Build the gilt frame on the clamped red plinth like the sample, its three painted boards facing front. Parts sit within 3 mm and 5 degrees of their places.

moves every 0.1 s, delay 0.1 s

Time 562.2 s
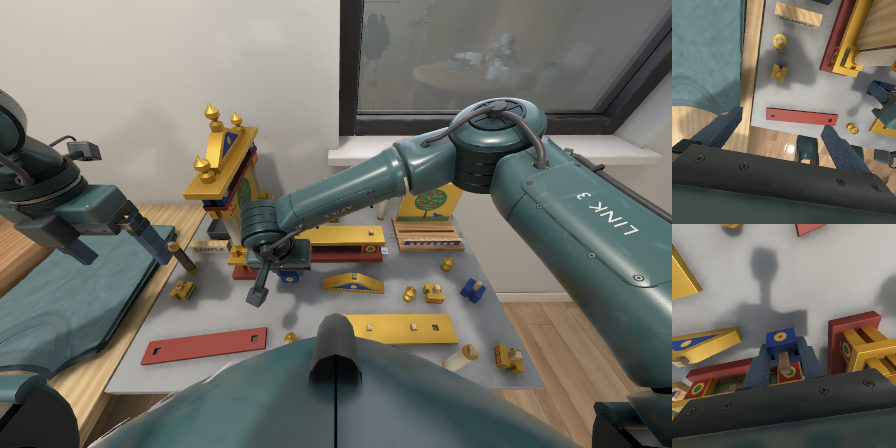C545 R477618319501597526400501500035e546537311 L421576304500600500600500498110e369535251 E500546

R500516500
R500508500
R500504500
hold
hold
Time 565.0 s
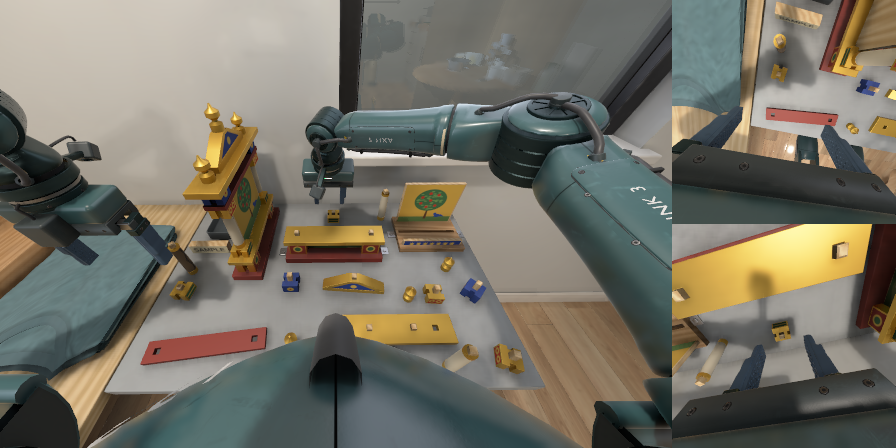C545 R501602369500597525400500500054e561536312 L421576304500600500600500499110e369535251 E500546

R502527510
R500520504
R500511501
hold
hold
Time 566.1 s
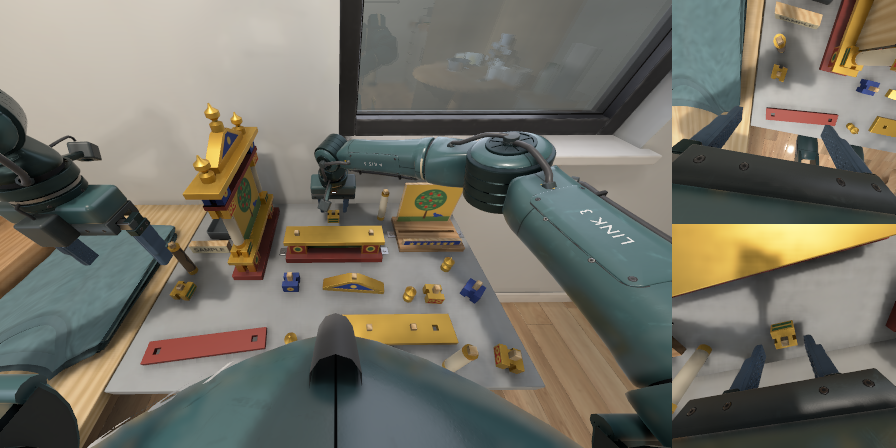C545 R502617374500597526400500500054e557545312 L421576304500600500600500498110e369535251 E500546

R500518505
R500512503
R500506501
hold
hold
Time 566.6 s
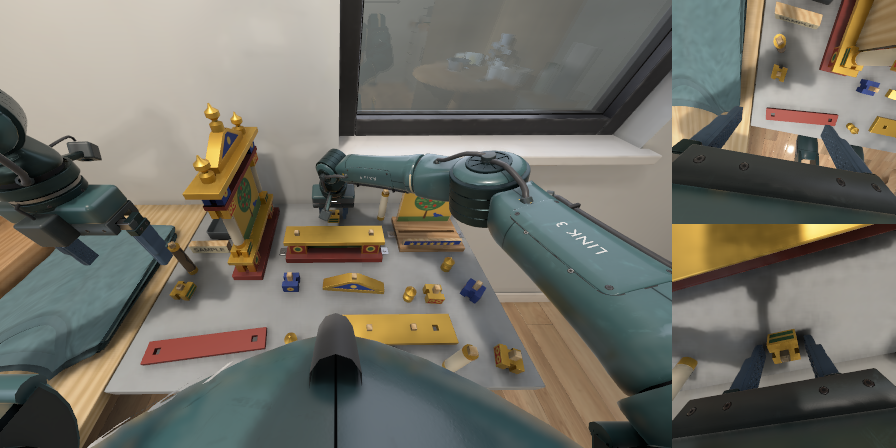C545 R502624376500596526400500500054e554549312 L421576304500600500600500498110e369535251 E500546

R500500500500500500471
hold
hold
hold
hold
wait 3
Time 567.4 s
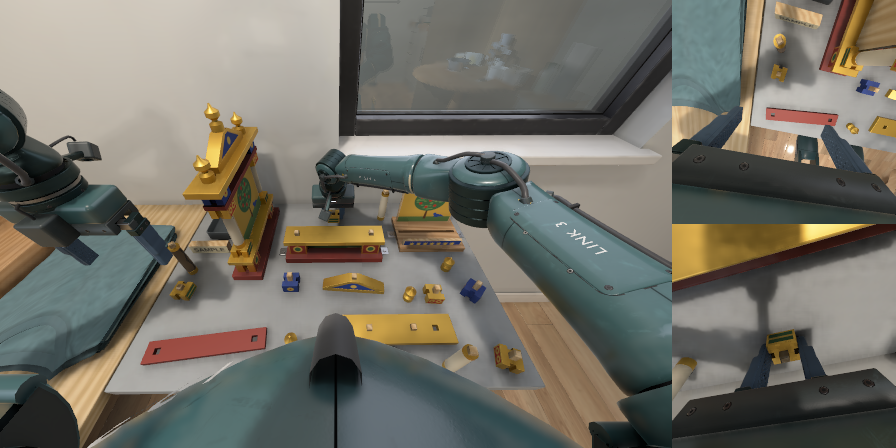C545 R502624376500597526400500500036e554549312 L421576304500600500600500499110e369535251 E500546

hold
hold
R500491498
R500480494
R500469487
R500463480
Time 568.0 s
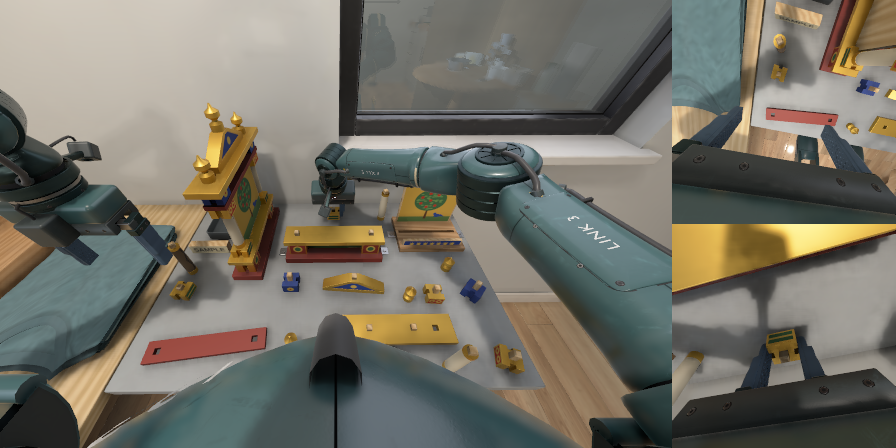C545 R502616373500596527400500500035e558544312 L421576304500600500600500498110e369535251 E500546

R497460474e516468500
R492461469
R482468465
R472476464
R465484466
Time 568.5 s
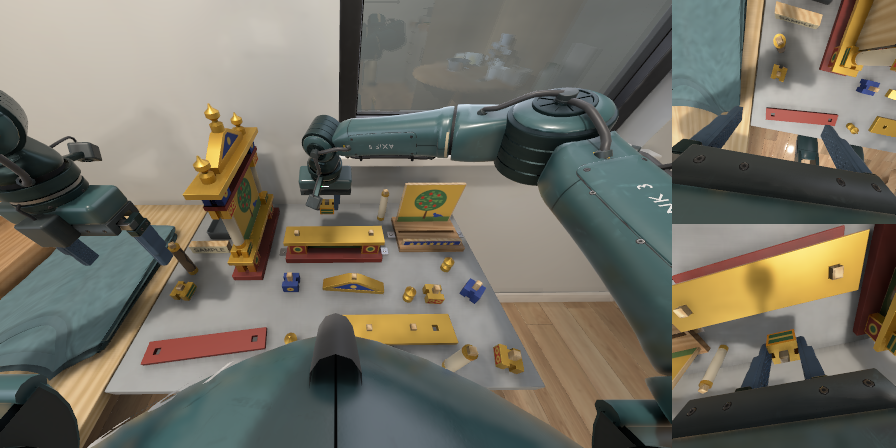C545 R494598356500596527400500500035e562530312 L421576304500600500600500499110e369535251 E500546

R463491469
R468499474
R476506480
R486512488
R494514495
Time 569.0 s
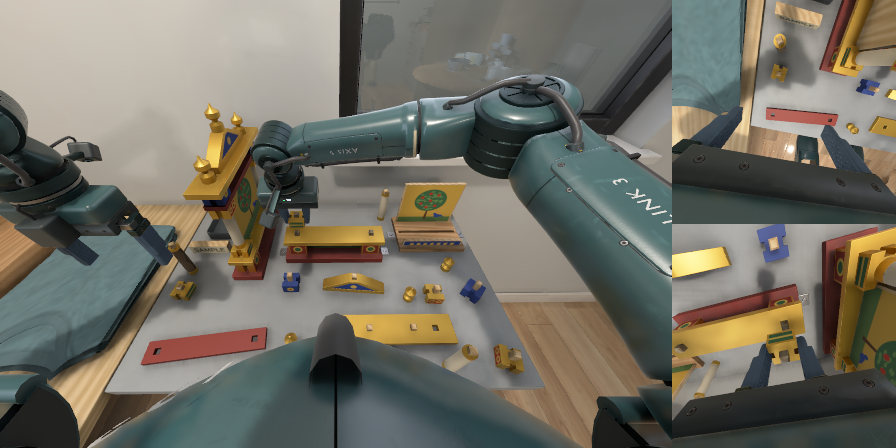C545 R480599344501596526400501500035e551529311 L421576304500600500600500499110e369535251 E500546

R498509499500500501500
hold
hold
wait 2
R501501500
R501503500
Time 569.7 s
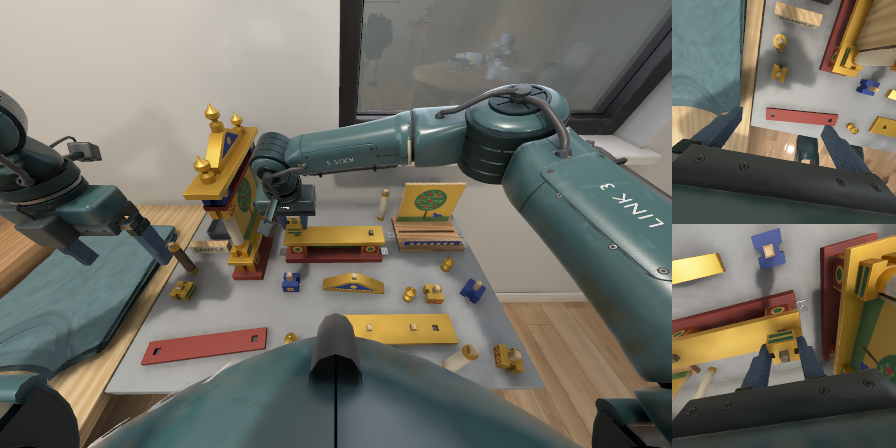C545 R479601344500596526400500500035e551530311 L421576304500600500600500498110e369535251 E500546

R501505500
R500505500
R500505500
R500505500
R500505500
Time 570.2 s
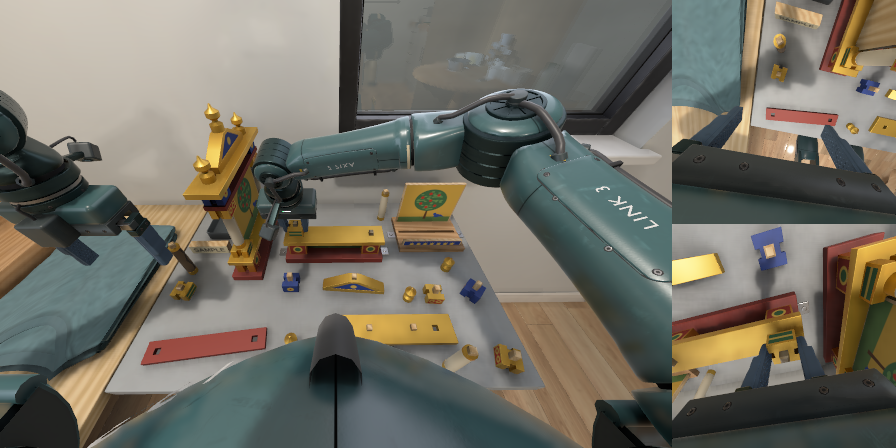C545 R479604344500596526400500500035e551532311 L421576304500600500600500499110e369535251 E500546

R500506500
R500506500
R500505500
R500504500
hold
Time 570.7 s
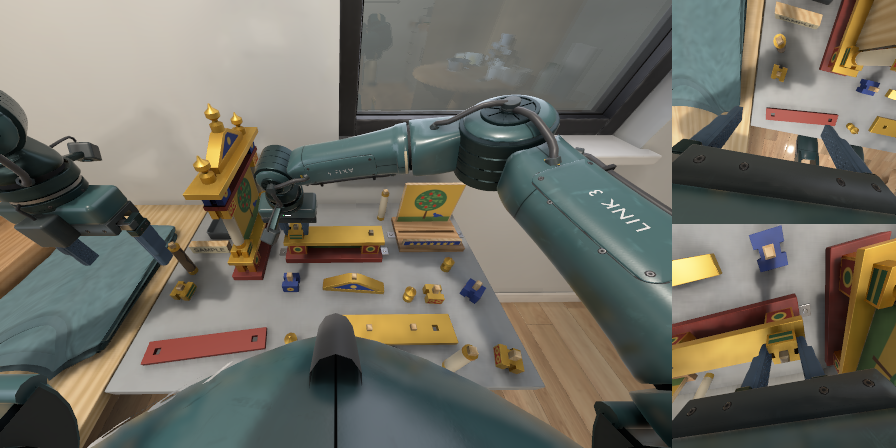C545 R479606344500596526400500500035e550533312 L421576304500600500600500499110e369535251 E500546

hold
R500501500500500500513
R500500500
hold
hold
hold
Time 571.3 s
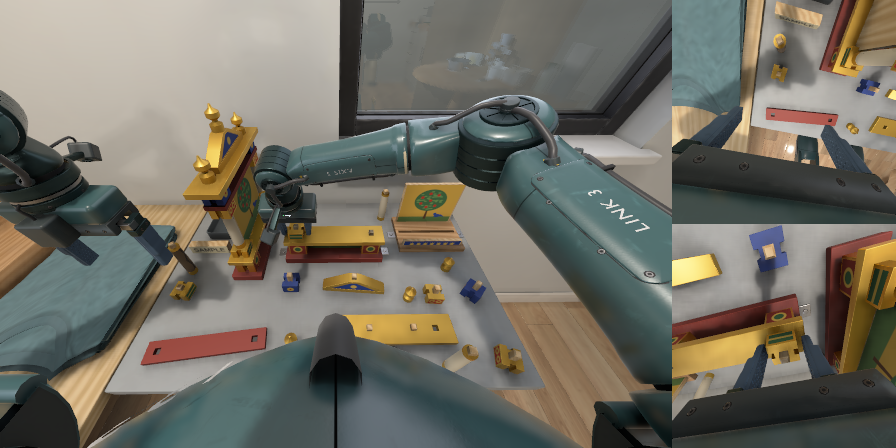C545 R479606344500596526400500500048e550533312 L421576304500600500600500499110e369535251 E500546

hold
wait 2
R500490500
R501480500
R504475502501501500500
R509475506501503500492
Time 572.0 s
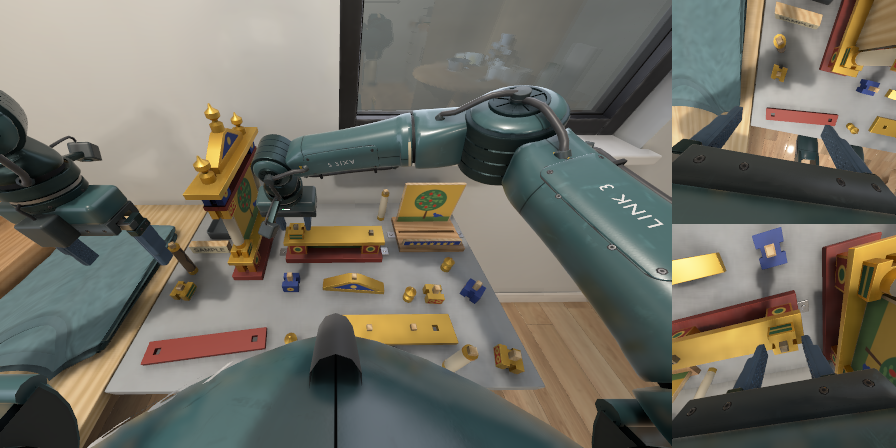C545 R480599344500596527400500501048e552529311 L421576304500600500600500498110e369535251 E500546

R521481513503506500500
R534488520504508500500
R542494524505509499500
R545497525505509499500
R546500526506509499500
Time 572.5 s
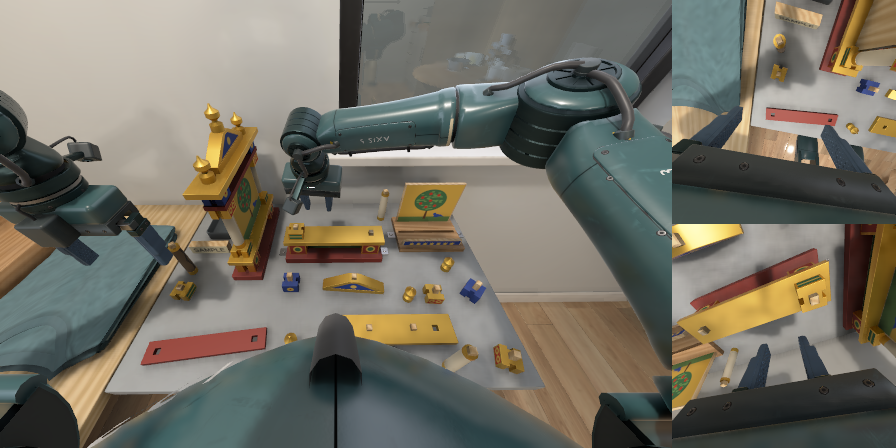C545 R498593354505594534401500515040e565525311 L421576304500600500600500498110e369535251 E500546

R547501526506510499500
R547501526505510499500
R546501526505510499500e523497495
R546501526505510498500
R544500525505509498500
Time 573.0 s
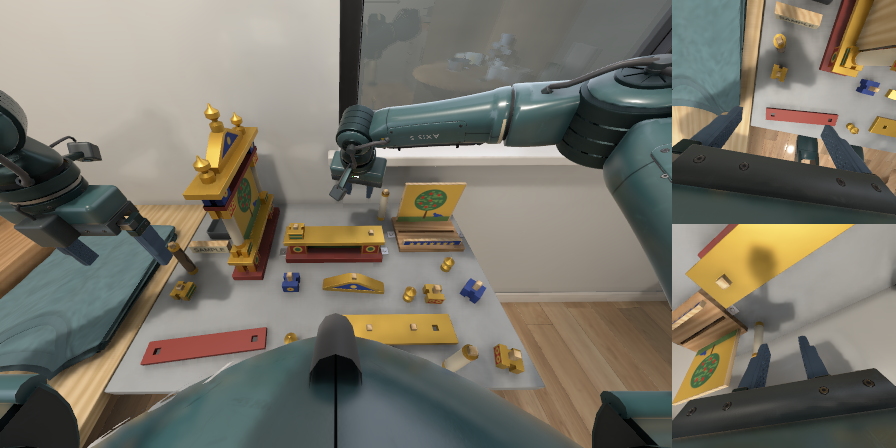C545 R524593368514590541405500533040e579524308 L421576304500600500600500499110e369535251 E500546

R538501521505507498500
R532501517504506498500
R523500513502505499500
R515500509502503499500
R508501504
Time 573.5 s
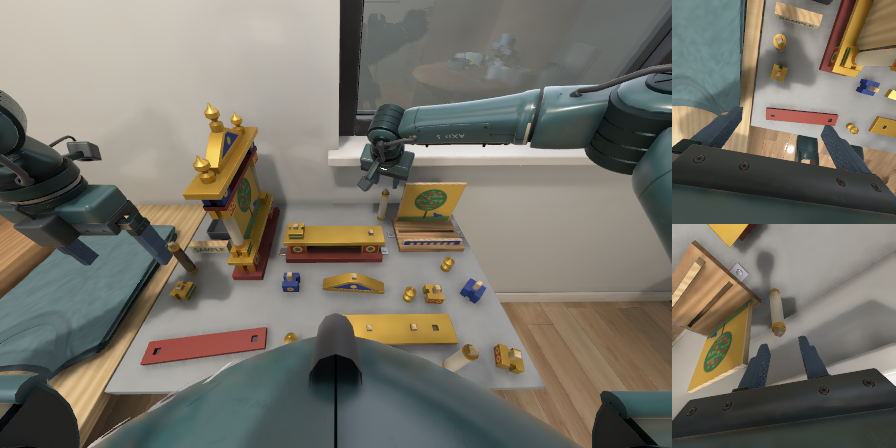C545 R539593377521587545409500542040e584525307 L421576304500600500600500499110e369535251 E500546

R502500501500501500500
hold
R499500500500500500500
hold
hold
hold
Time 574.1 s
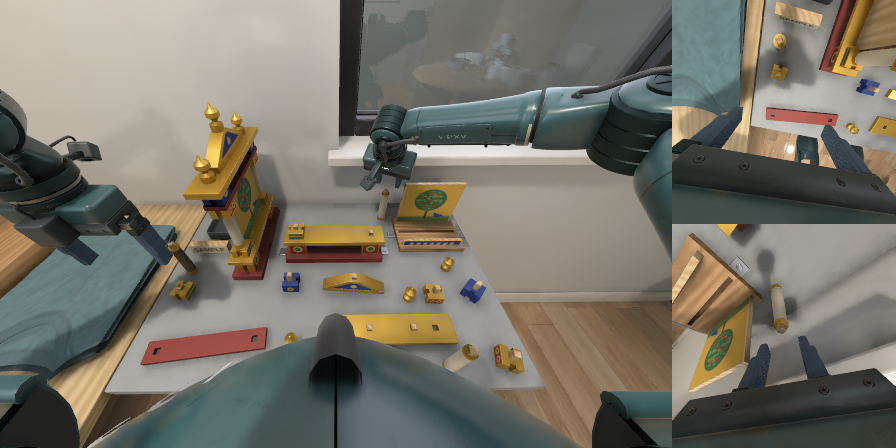C545 R540593377521587545410500543040e585525307 L421576304500600500600500498110e369535251 E500546

R500511500
R499522500
R499528500
R500528500
R501522500
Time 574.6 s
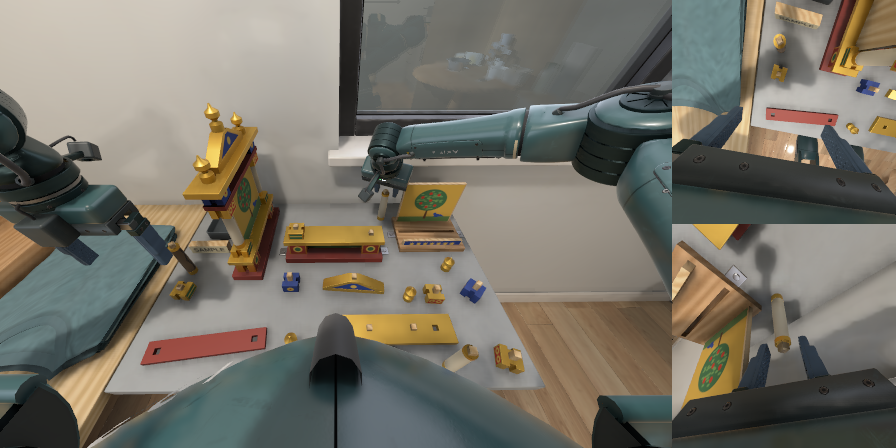C545 R540604377521587545410500543040e583531308 L421576304500600500600500498110e369535251 E500546

R500515500
R499508500
R500503500500500499500
hold
R500499500500500500471
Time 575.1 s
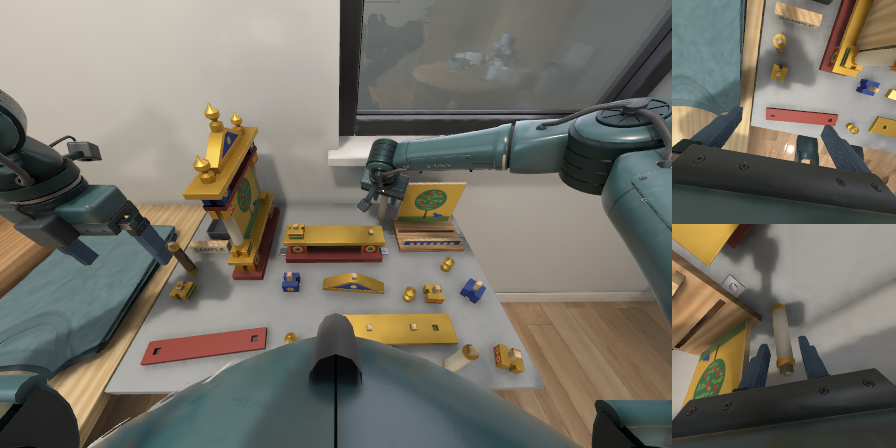C545 R540608377522587545410500543040e582533309 L421576304500600500600500498110e369535251 E500546

hold
hold
hold
hold
hold
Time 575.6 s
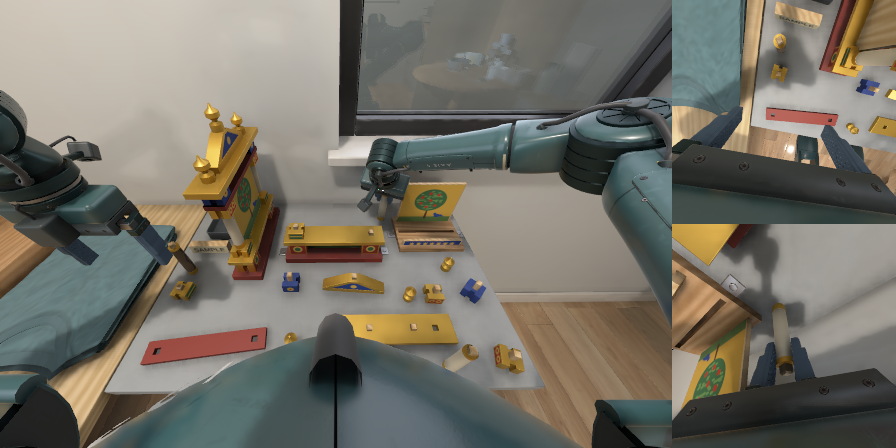C545 R539608377522587545410500543021e583533309 L421576304500600500600500499110e369535251 E500546

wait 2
R498493499500498500500
R495486498500494500500
R488481494500490500500
R480479490500486500500
R473479487500484500500
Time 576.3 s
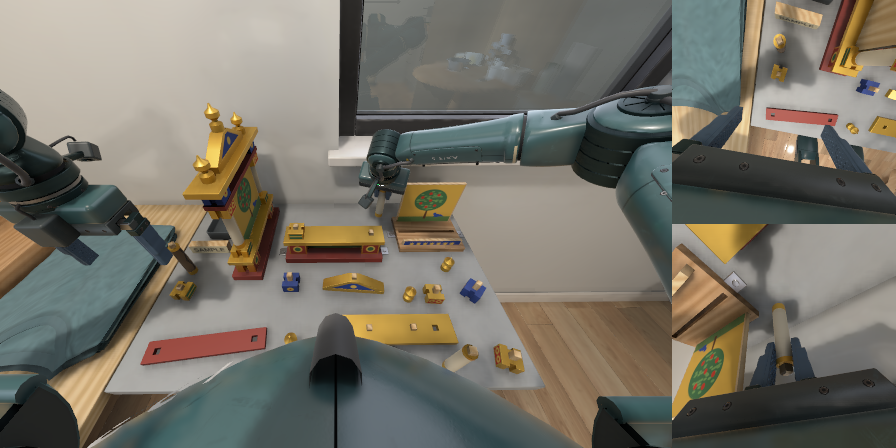C545 R534601375515587548405500530021e584528307 L421576304500600500600500499110e369535251 E500546

R469480485500482500500
R468482484500482500500
R467483483500482500500
R467484483500481500500e494488499
R467484483500481500500
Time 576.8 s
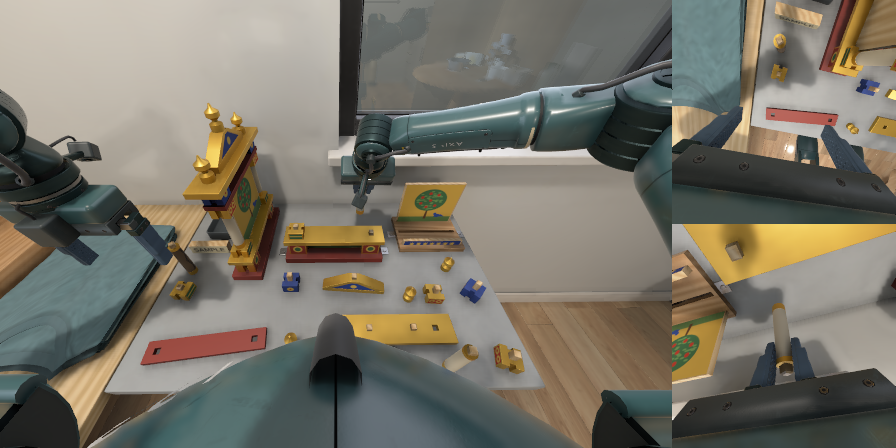C545 R517591366498586550400500496021e583522307 L421576304500600500600500499110e369535251 E500546

R467484482500482500500
R467485482500482500500
R467485482500482500500
R468485482499482500500
R467485482499482500500
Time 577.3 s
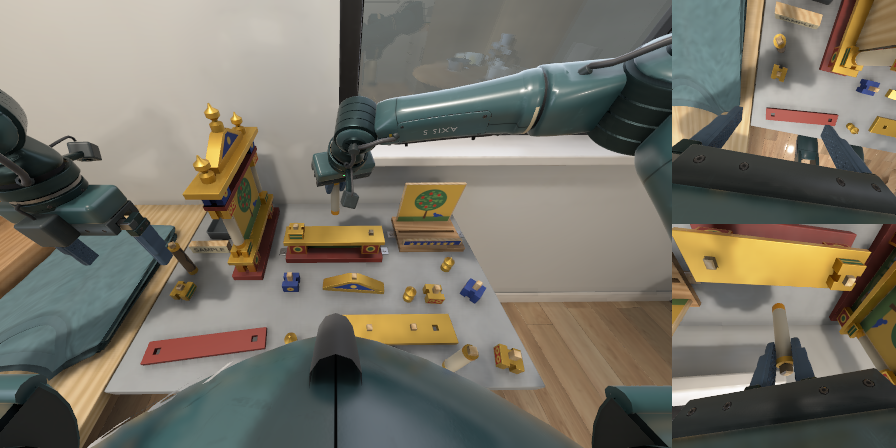C545 R499583356482587546407501462021e579519307 L421576304500600500600500498110e369535251 E500546

R467485482500482500500
R467487482500482500500
R468489482500483500500
R472495484500485500500
R478501487500487500500
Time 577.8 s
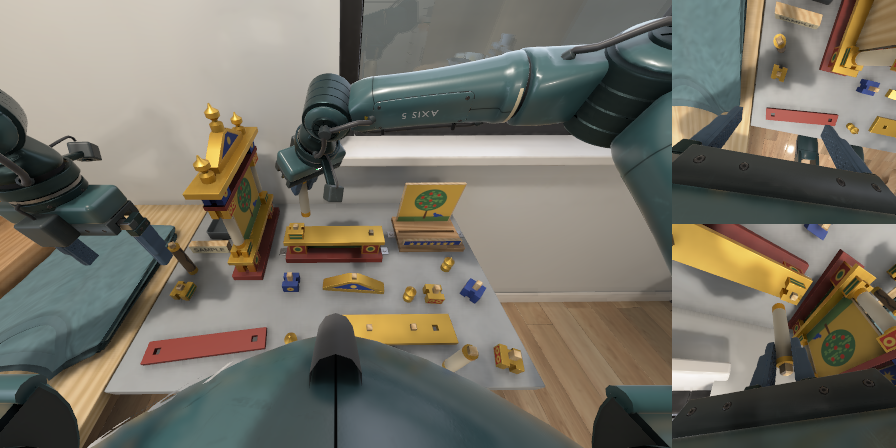C545 R482576347468587538424501435021e572518308 L421576304500600500600500498110e369535251 E500546

R486506492500492501500
R494509496500496501500
R498507499500498500500
R500503500
hold
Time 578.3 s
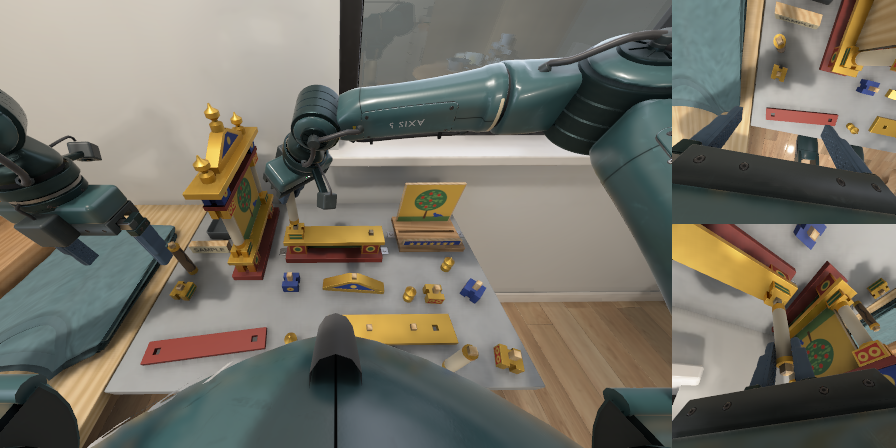C545 R478579345465587535430500429021e570520309 L421576304500600500600500498110e369535251 E500546

hold
hold
R501501500
R501503500
R501504499
R500505499500499500500
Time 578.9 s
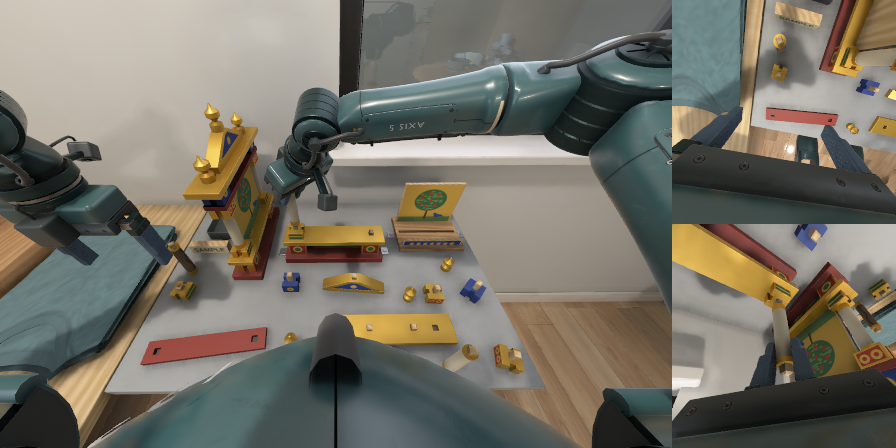C545 R478580344465587535430500429021e570520309 L421576304500600500600500499110e369535251 E500546

R500505500
R500505500
R500505500
R500506500
R500506500
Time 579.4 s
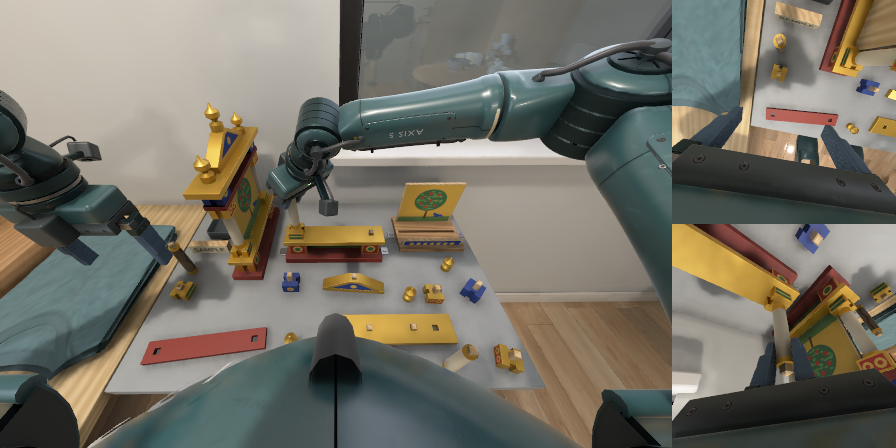C545 R478583344464587535431500428021e570522309 L421576304500600500600500499110e369535251 E500546

R500505500
R500504500e499498500
hold
hold
hold
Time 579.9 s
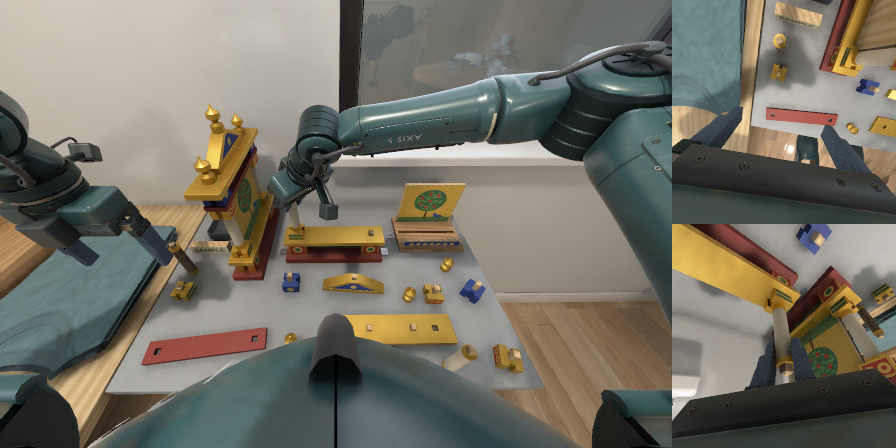C545 R478585344464587535431500428021e570522310 L421577304500600500600500498110e369535251 E500546

hold
R500502500500500500513
R500501500
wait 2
R500499500
hold
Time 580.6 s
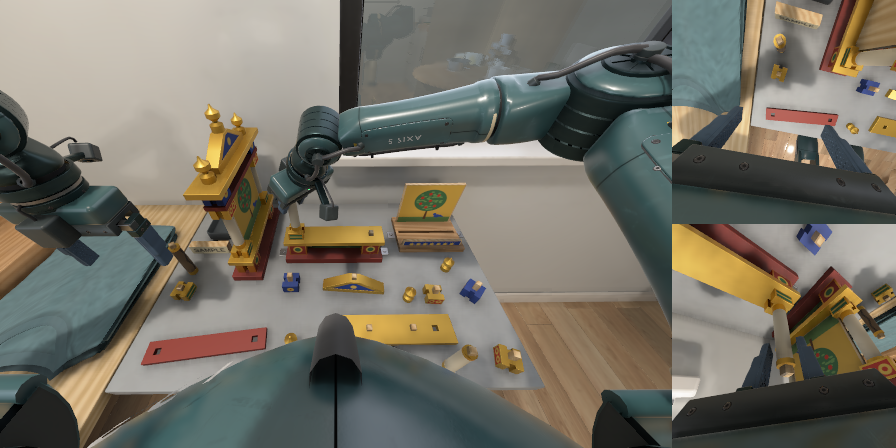C545 R478585344464587535431500428034e570522309 L421577304500600500600500499110e369535251 E500546

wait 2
R500489500 L499509503501501500500
R500478500 L497520506503501500460
R500470500499501500500 L495532508504502500460
R503469498499501499500 L493541510505503500460
R514473495498503498500 L493546512507503500460
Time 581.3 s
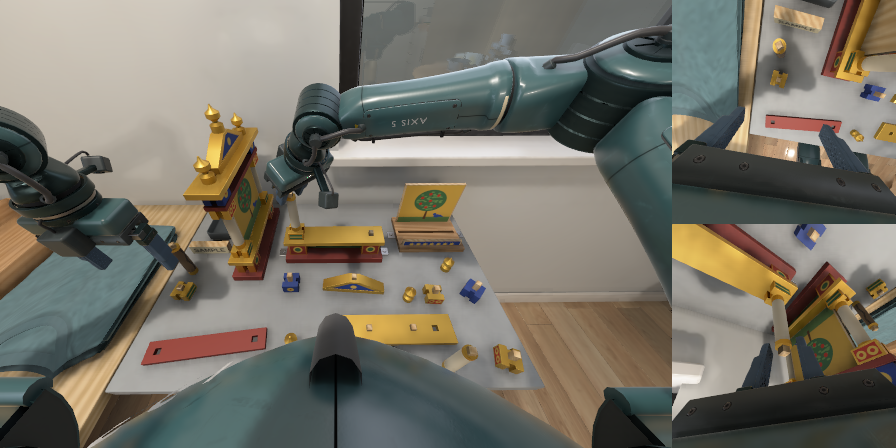C545 R478575344465587535430500429034e571517308 L420587307500600504600500496095e369538249 E500546

R527482490497506497500 L493546513507503500464
R540491486496508496500 L494541512506502500500
R548496483495509496500 L495534509505502500500
R552500481494509496500e537492484 L496524507504502500500
R553502480494509495500 L497516505503501500500
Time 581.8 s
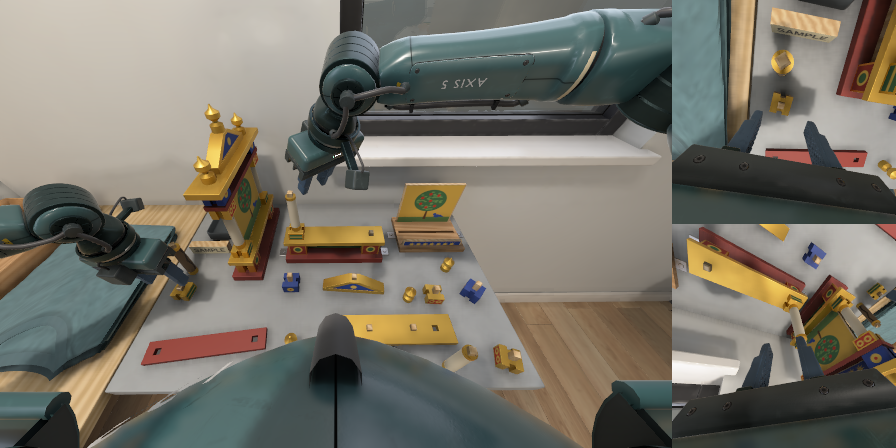C545 R497568337474591533421500438034e587511301 L417609313501599514600500492054e368541248 E500546

R553503480494510495500 L498509502
R553503480493510496500
R552503480493509496500 L500500500
R553503479493509496500e536503474
R553503479493510496500e535504471
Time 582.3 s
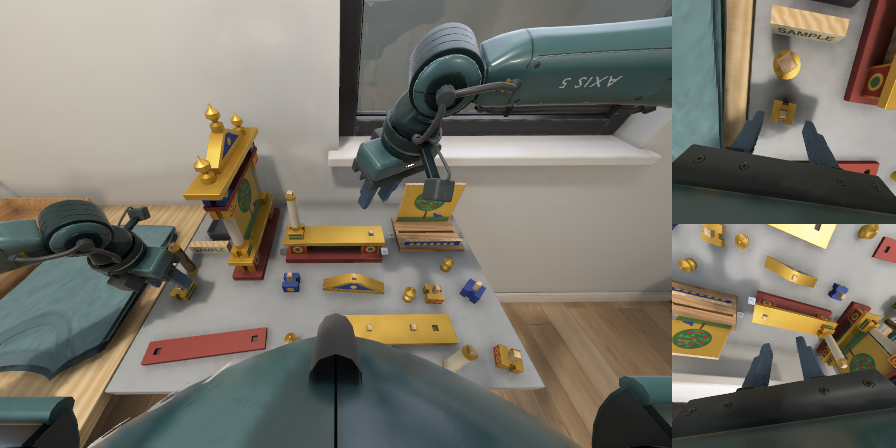C545 R526569326486596526412500453034e607512289 L416612314501599516600500491054e368541248 E500546

R552503480493510496500e534508470
R552503480493510497500e532511468
R552503480493510497500e532514466
R552503479493509497500e530517464
R552503479492509497500e527519463 L500500500
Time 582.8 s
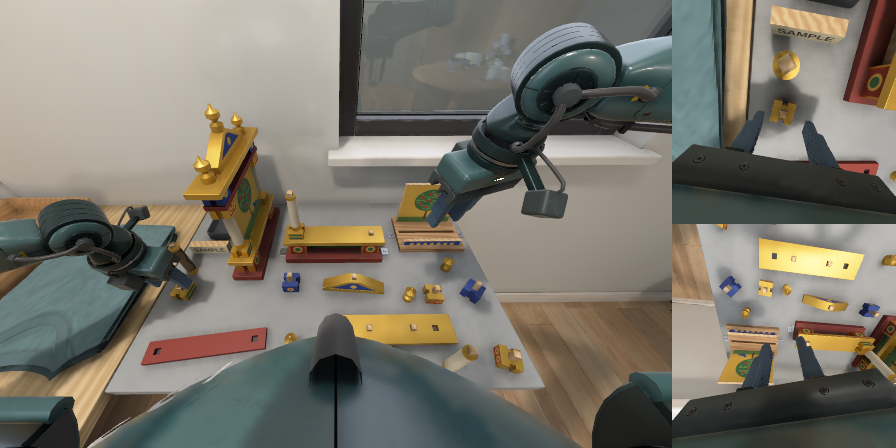C545 R554570315495599515405500470034e625519270 L416612314501599516600500491054e368541248 E500546

R552502480492510498500e524521461
R549502481493509498500
R543502483494508498500
R536502486494507499500
R527502490496505499500
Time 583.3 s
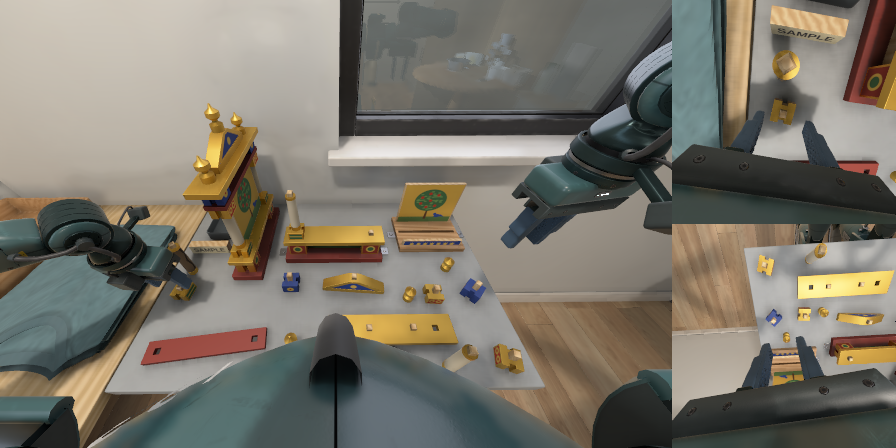C545 R579571304499600504401500485034e635530251 L416612314501599516600500491054e368541248 E500546

R518501493497503499500
R509500496
hold
hold
hold
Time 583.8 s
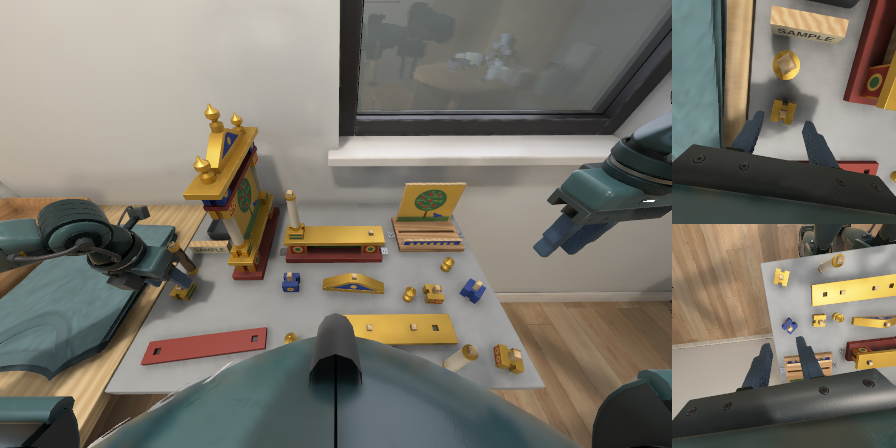C545 R586571301500600500401500489034e636533248 L416612314501599516600500491054e368541248 E500546

R500500500500501500500 L499509503
L499517504500501500500
L499521503
L500521502
L500518501e500499508
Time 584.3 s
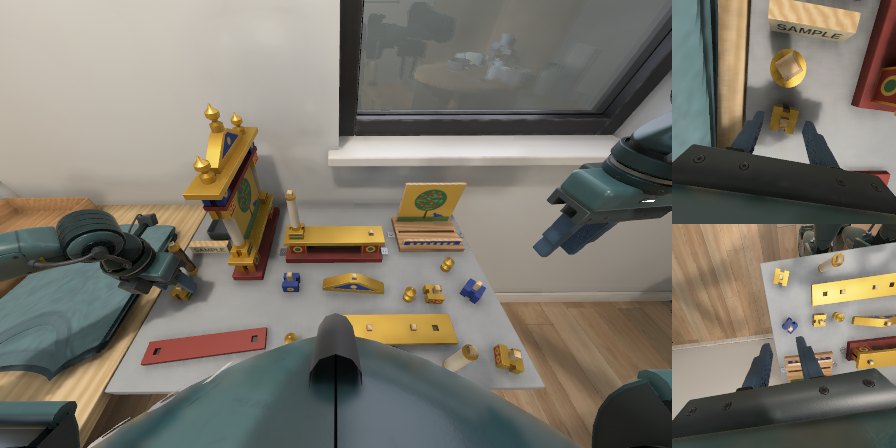C545 R586571301500600500400500490034e636533248 L416620315501599516600500490054e369542252 E500546

L500512500e500499505
L500506500e500499502
Le499500500
hold
L500500499500501500471
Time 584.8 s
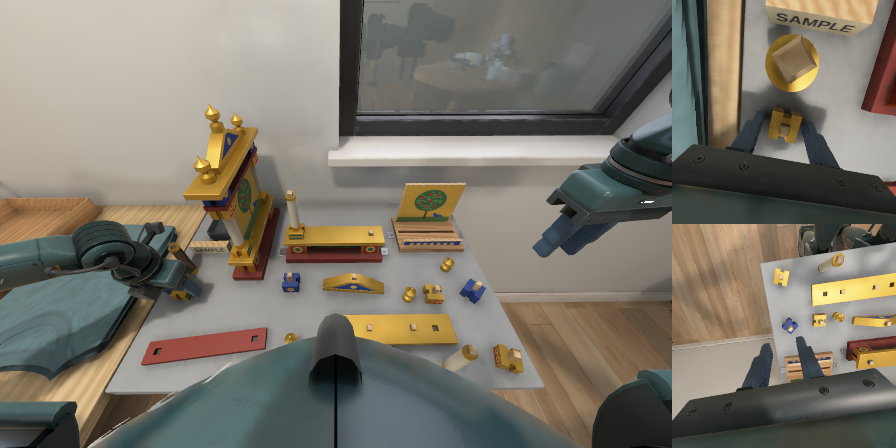C545 R586571301500600500400500490034e636533248 L416624316501599517600500490054e369542253 E500546

hold
hold
hold
hold
hold
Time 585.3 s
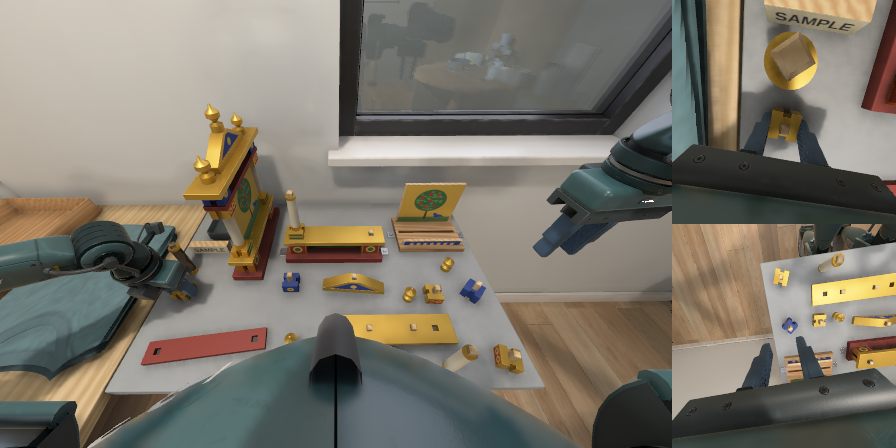C545 R586571301500600500400500490034e636533248 L416624315502599517599500490035e369542253 E500546

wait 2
L504491499
L510481497
L523476494
L536477490
L545479487e507490526
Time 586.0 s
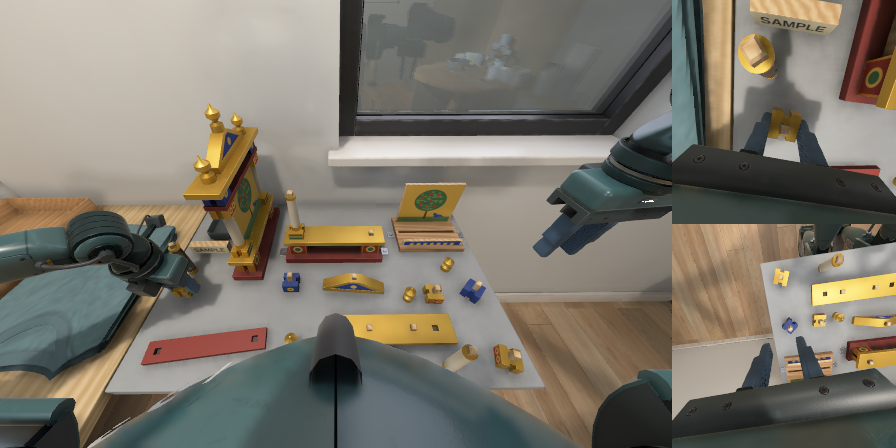C545 R586571301500600500400500490034e636533248 L425615312501599517599500490035e370540255 E500546

L549481485e510488534
L549483485e515488540
L546485487500499499500e519488541
L540487491500495499500
L534489494500490499500
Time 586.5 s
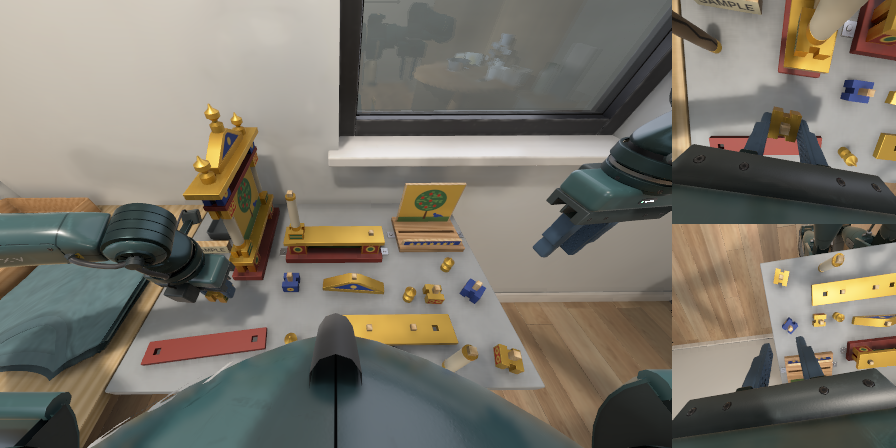C545 R586571301500600500400500490034e636533248 L450606305501599517600501493035e379534276 E500546

L534489497500485499500
L535489500500482500500
L535489504500481500500
L534489507500481499500
L533489510500481499500e538490528
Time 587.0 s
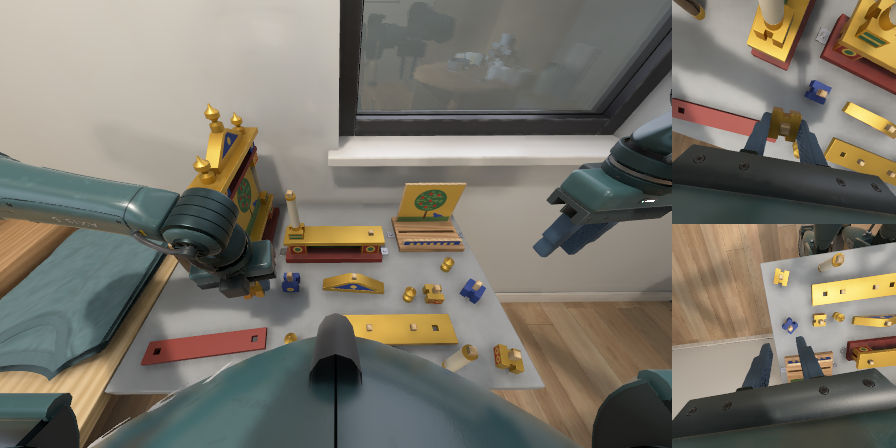C545 R586571301500600500400500490034e636533248 L469600305496599516597500524035e397529296 E500546

L532490513500481500500e536488524
L531490517500481500500
L530490520500481499500
L529490522500481499500
L527491523501481500500
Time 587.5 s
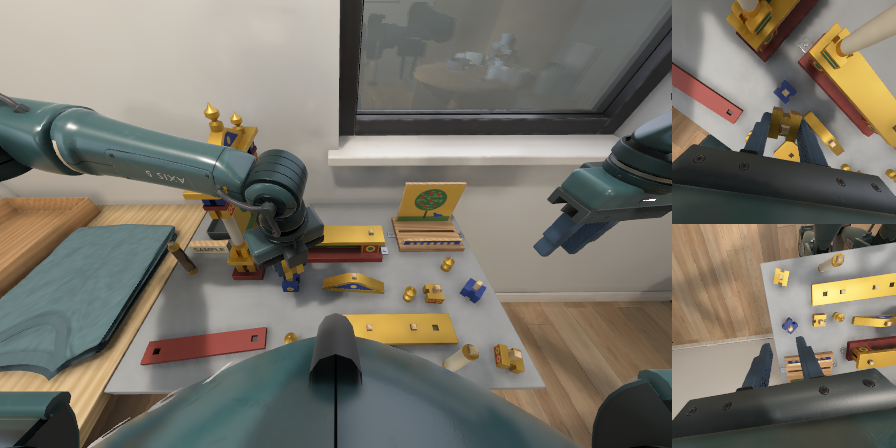C545 R586571301500600500400500490034e636532248 L486594314491599513582500557035e417525307 E500546

L526491524501481500500
L525491524501481500500
L526491525500481500500
L526492525500482500500
L526493525501482499500
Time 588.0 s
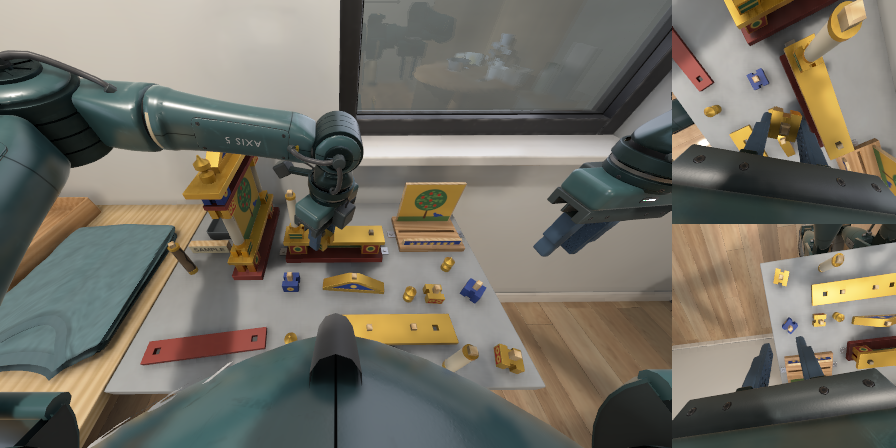C545 R586571301500600500400500490034e636532248 L500589327486599509557501582035e434524311 E500546

L526494525501481499500
L527496525501481500500
L527500525501481500500
L525507523501482500500
L523514521501482500500
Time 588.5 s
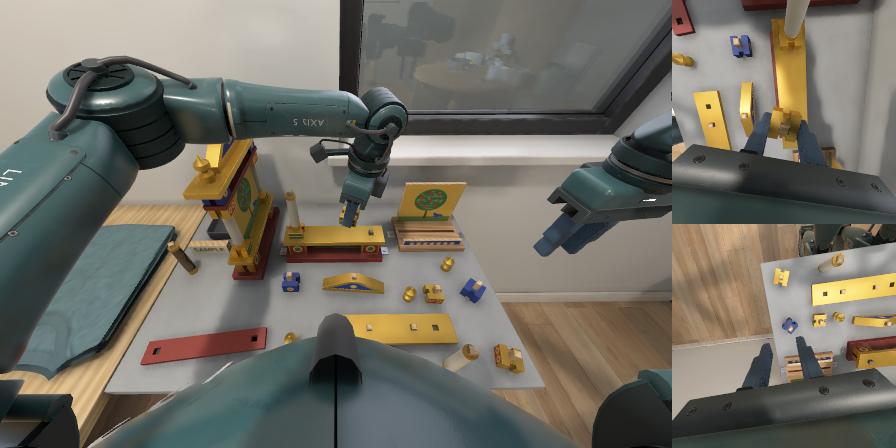C545 R586571301500600500400500490034e636532248 L515589339484599504524500597035e453527312 E500546

L516519516501484500500
L510522510501487500500
L504519505500490499500
L502514502500493499500
L500508500500496500500
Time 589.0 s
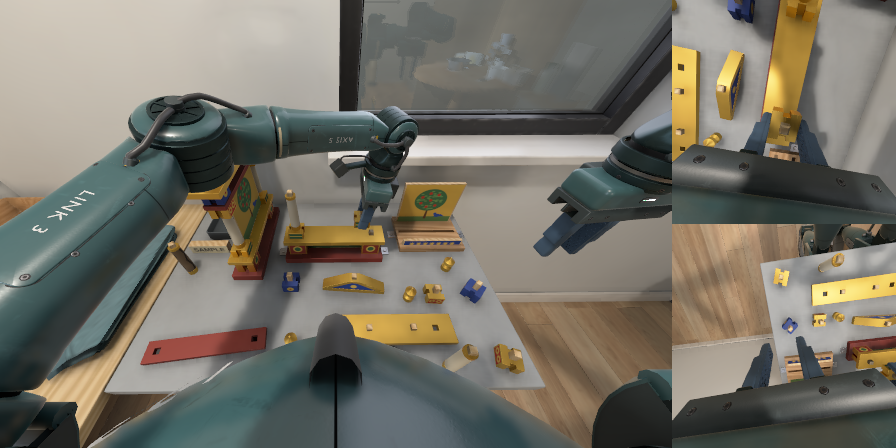C545 R586571301500600500400500490034e636532248 L520598344484599500501500600035e462534312 E500546

hold
hold
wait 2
L501500500
L503500500
L505500499
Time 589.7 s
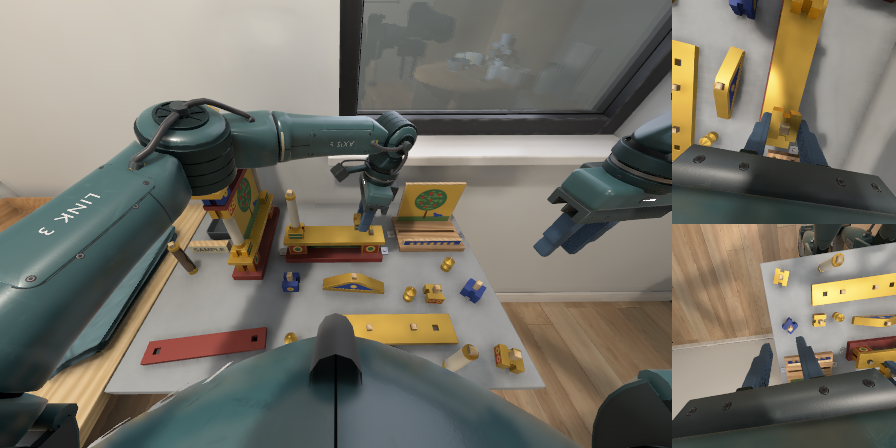C545 R586571301500600500400500490034e636532248 L521599344483599500500500600035e463534312 E500546

L506501499
L505501499
L505501499
L505501499
L505501498
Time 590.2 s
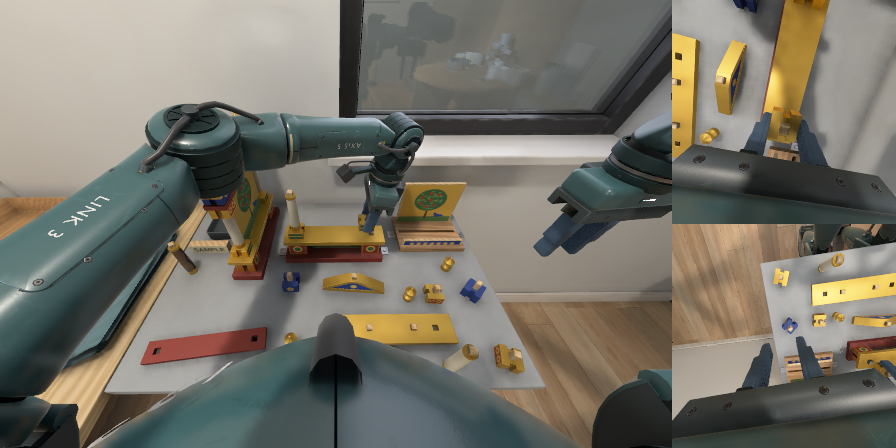C545 R586571301500600500400500490034e636532248 L524599343483599500500500600035e465535311 E500546

L505500498
L505500499
L505501499
L504503499
L503504500
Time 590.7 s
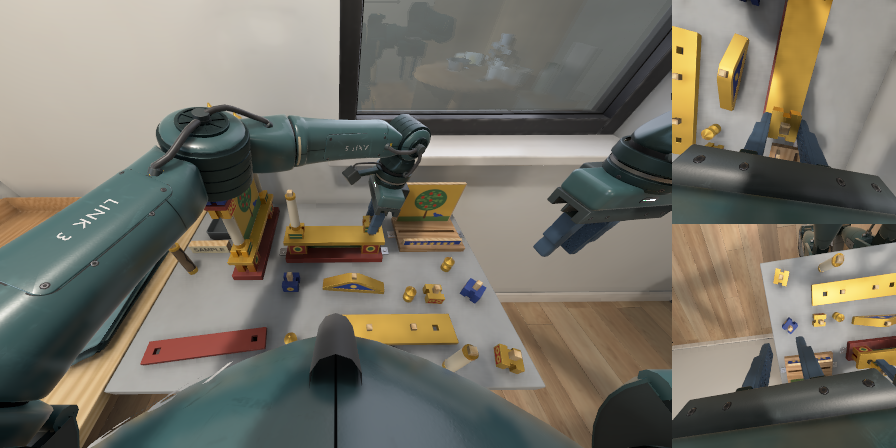C545 R586571301500600500400500490034e636532248 L526600343483599499500501600035e468535310 E500546

L502504500
L501504500
L500505500
L499506500
L500505500
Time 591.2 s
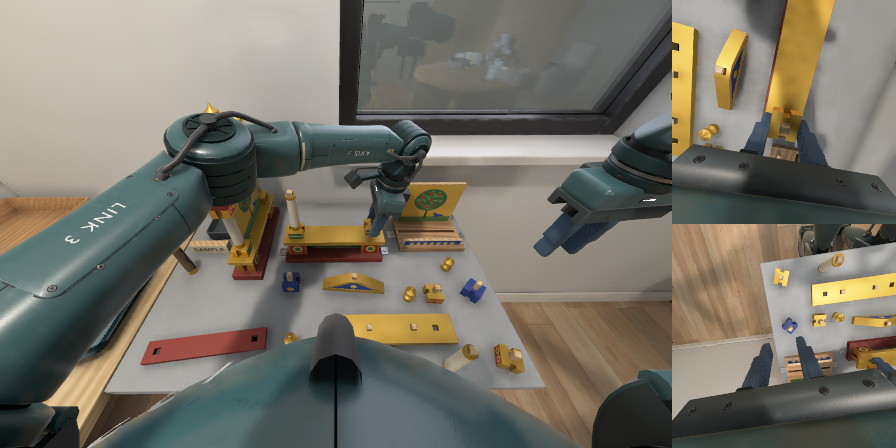C545 R586571301500600500400500490034e636532248 L527603343483599500500500600035e469537310 E500546

L500505500
L500507500
R500501501 L499509500
L500506500
L500504500
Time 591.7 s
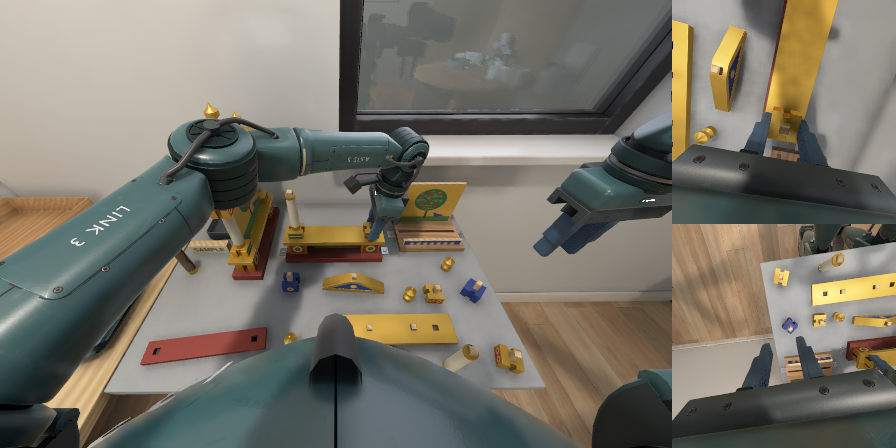C545 R586571302500600500400500490034e636532248 L527605343484599500500500600035e469538310 E500546

hold
hold
L500502500500501500513
L499501501
hold
L500499500
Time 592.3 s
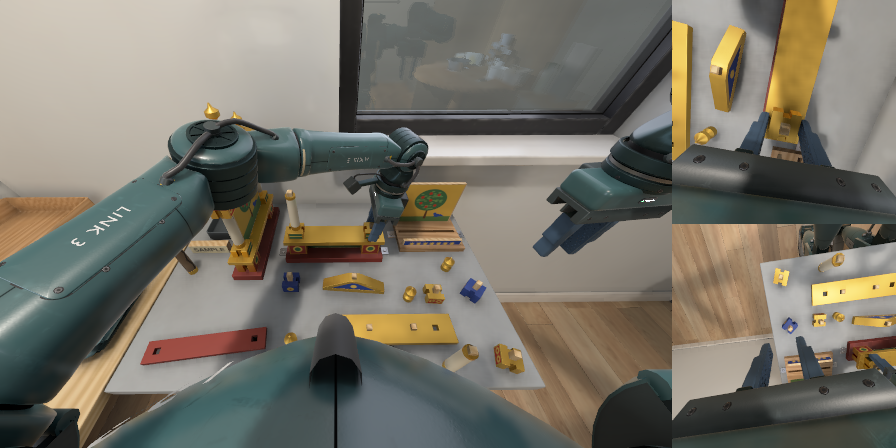C545 R586571302500600500400500490034e636532248 L526605343484599499501501600048e468538310 E500546

hold
hold
hold
hold
R494505494497502499500 L500489500
R487510487494504499506 L499478499
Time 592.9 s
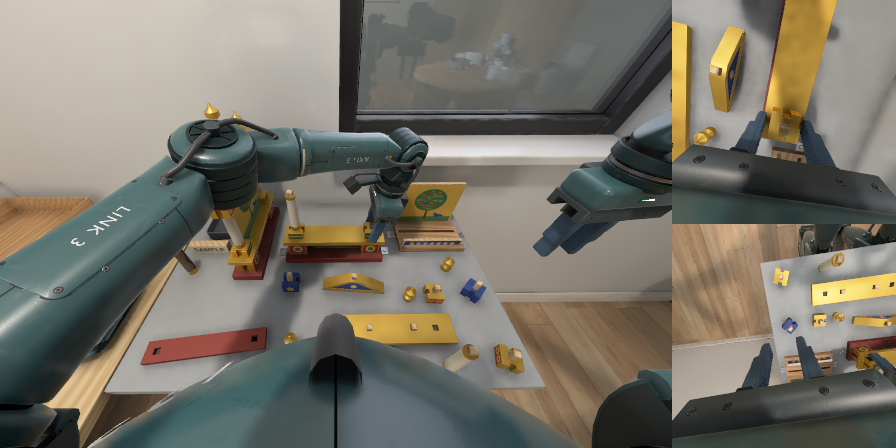C545 R585572301501600498400500491034e635532249 L527603343484599500501501600048e468537310 E500546

R480516480490506499500 L495472495
R474520475488507500500 L489472489500499499500
R470523471486508500500e494491518 L478477478500499498500e463476505
R468524469485510500500 L469482467500500498500e453477504
R468523469485510501500 L463487461500500498500
